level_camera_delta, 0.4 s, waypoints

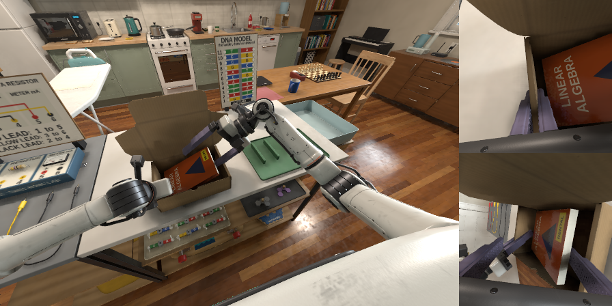R -97 395 358, -77 60 -20, 56 80 22, 127. L -259 495 293, -21 81 54, 93 0 37, 9. Base. Head -17 46. Camera 520, 0 72 70, 100 0 0

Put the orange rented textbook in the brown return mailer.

R483527492512499470501 L500500500500500500491 B500500500 E500499
